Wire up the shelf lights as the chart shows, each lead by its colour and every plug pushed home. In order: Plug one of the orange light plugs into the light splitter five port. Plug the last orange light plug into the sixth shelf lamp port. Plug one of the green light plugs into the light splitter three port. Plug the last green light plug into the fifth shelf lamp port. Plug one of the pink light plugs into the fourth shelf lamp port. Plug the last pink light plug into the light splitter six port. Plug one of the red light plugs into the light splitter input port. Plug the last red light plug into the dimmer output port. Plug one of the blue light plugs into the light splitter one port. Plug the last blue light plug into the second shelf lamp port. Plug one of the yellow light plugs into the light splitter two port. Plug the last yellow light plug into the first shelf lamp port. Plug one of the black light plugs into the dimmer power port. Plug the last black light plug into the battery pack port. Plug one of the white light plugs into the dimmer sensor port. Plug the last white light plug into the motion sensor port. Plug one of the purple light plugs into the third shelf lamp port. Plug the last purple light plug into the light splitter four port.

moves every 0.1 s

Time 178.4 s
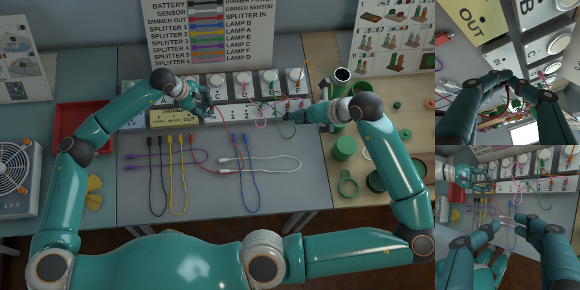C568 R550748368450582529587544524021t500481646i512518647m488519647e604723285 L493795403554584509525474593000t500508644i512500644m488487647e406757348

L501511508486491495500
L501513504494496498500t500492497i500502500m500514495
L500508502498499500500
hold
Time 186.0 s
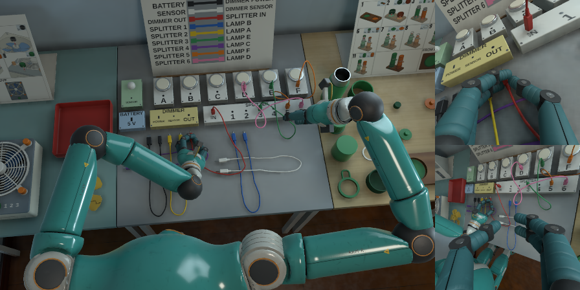C568 R550748368450582529586544524021t500481646i512518647m488519647e604724285 L480813380499554584591536478000t500509643i512500643m488488646e419743349

L499502500t500483491i500510495m500521491
L499499500
L499490500t500483491m500522490
L499480502498500498500
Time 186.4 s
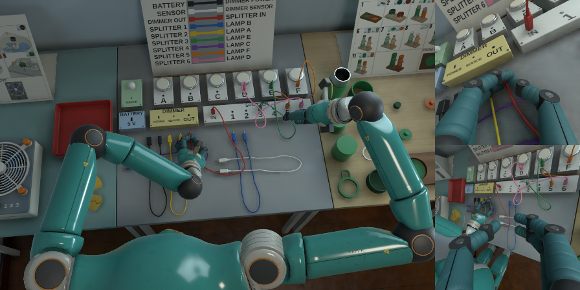C568 R550748368450582529586544524021t500481646i512518647m488519647e604724285 L480812380499554584591536478000t500508643i512502642m488488646e418742349

L498469504495498492500t500488494i500505497m500518492
L498463506491496484500t500494498i500501500m500514495
L497463509487493478500t500495499i500499501m500512496
L496468511484491474500t500495498
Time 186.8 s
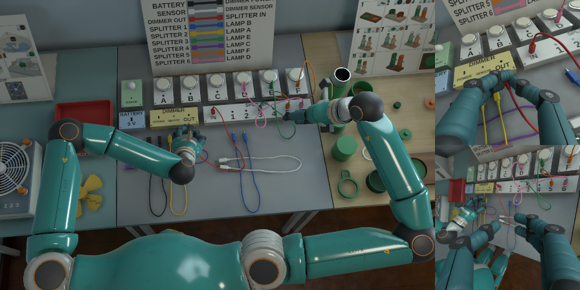C568 R550748368450582529586544524021t500481646i512518647m488519647e604724285 L479799382505562578596518479000t500509644i512501643m488488647e405734349

L496475512482489473500t500493497m500512495
L496480513480488474500t500491496i500502499m500513495e463498494
L496483514478487475500t500492497
L497485514478486476500
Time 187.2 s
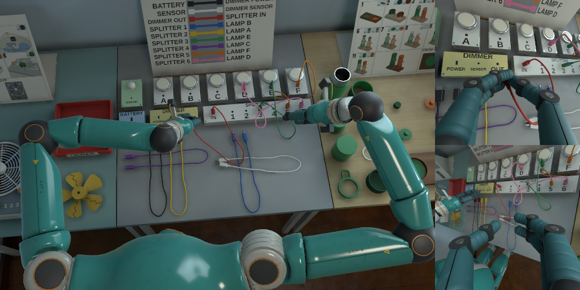C568 R550748368450582529586544524021t500481646i512518647m488519647e604723285 L478788387521577560597475497000t500510644i512501644m488489647e390733347

L496490513476485478500t500491496
L496492514475485480500t500488495i500504498m500516494
L496494514474484482500t500486493i500506497m500518492
L497497514473484484500t500489495i500504498m500516493
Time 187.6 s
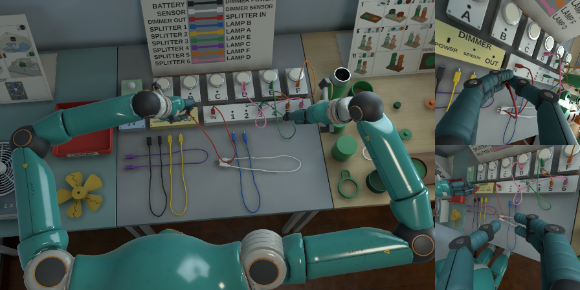C568 R550748368450582529586544524021t500481646i512518647m488519647e604723285 L476784393538586533578451538000t500509644i512501643m488488647e384738346

L497500514472484486500t500491496i500503499
L497504515471484487500t500492496i500502499m500514494
L496509516470483490500t500493497i500501499m500513494
L497515515471484493500
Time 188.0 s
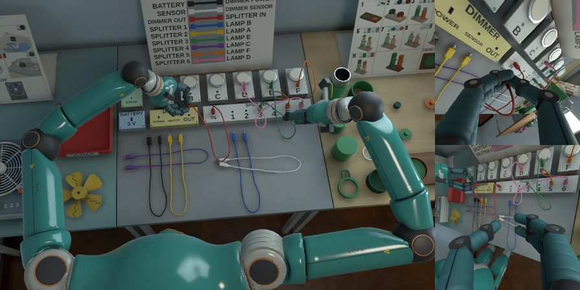C568 R550748368450582529586544524021t500481646i512518647m488519647e604723285 L475785399550586505556463575000t500509644i512501643m488489647e389744347

L498524513477488495500
L497531511483491497500
L498529507491495499500
L499521503
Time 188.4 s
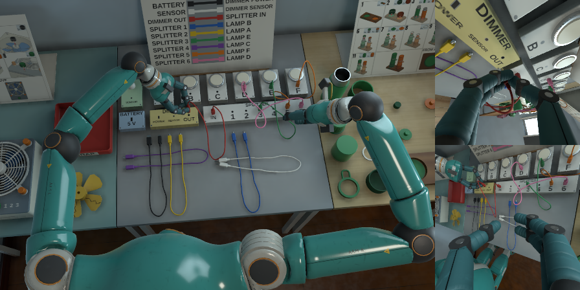C568 R550748368450582529587544524021t500481646i512518647m488519647e604723285 L474796404555582489543483589000t500510644i512501643m488489647e399750348

L500511500
hold
hold
hold
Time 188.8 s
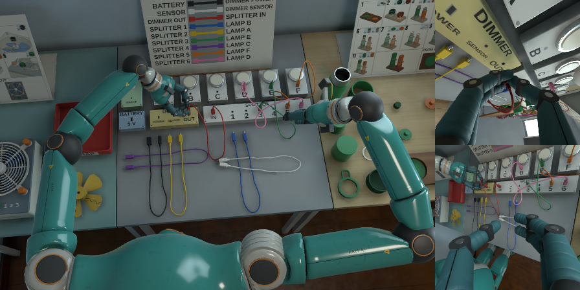C568 R550748368450582529586544524021t500481646i512518647m488519647e604723285 L474799404555583489543483589000t500510644i512501643m488489647e399752348

L499501500505500500500
L499501499511500499500
L498502498513500499500
L498502498513500499500
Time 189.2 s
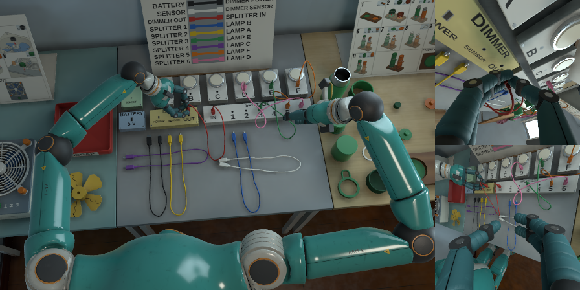C568 R550748368450582529586544524021t500481646i512518647m488519647e604723285 L474800403556583500543471586000t500510644i512501643m488489647e392753347

L500502498508500499500
L500504499
L500505500
L500506500
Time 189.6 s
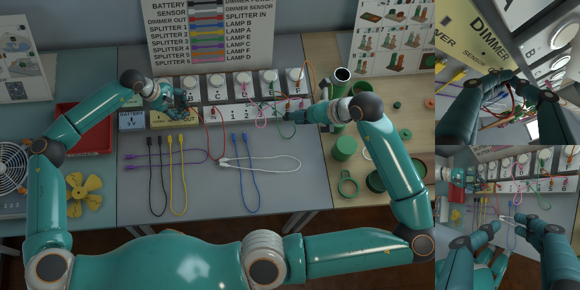C568 R550748368450582529586544524021t500481646i512518647m488519647e604723285 L474801403557582506542465583000t500510644i512501643m488489647e388754346

L500505500
L500506500t500491496i500502499m500514494
L500507500t500488494i500504498m500515493
L500508500t500486493i500506497m500517492
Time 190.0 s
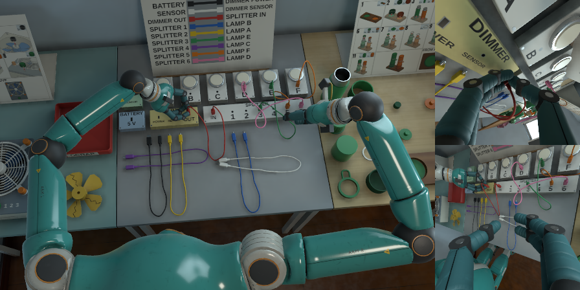C568 R550748368450582529586544524021t500481646i512518647m488519647e604723285 L474802403557582506542464583000t500510644i512501643m488489647e388755346

L500510499t500484491i500507496m500519491
L500512499t500482490i500508495m500521490
L499514500t500480489i500509495m500522490
L499515500
